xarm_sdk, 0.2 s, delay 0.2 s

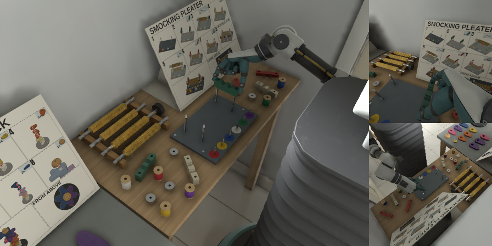R 443 -169 117, 1 55 -84, 100 -1 1, 60, tips 16 -4 125, 15 95 126, 6 45 63, -11 43 56, -22 42 51. Base. Camera 66 612 789, 40 -58 -71, -80 -60 3
arm.set_servo_cartesian([443.3, -168.5, 116.6, 179.5, -33.1, 89.7])
arm.set_gripper_position(527)
arm.move_thumb(15.7, -4.3, 125.0)
arm.move_index(15.2, 95.4, 125.8)
arm.move_middle(6.1, 45.1, 62.6)
arm.move_ring(-10.5, 43.1, 55.5)
arm.move_little(-22.2, 41.7, 50.6)
base.move(0.0, 0.0, 0.0)

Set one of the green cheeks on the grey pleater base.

arm.set_servo_cartesian([443.4, -168.8, 107.1, 179.5, -33.0, 89.7])
arm.set_gripper_position(395)
arm.move_thumb(16.7, 16.5, 126.9)
arm.move_index(16.0, 75.0, 126.9)
arm.move_ring(-10.8, 43.4, 55.4)
arm.move_little(-21.7, 41.7, 50.5)
base.move(0.0, 0.1, 0.0)
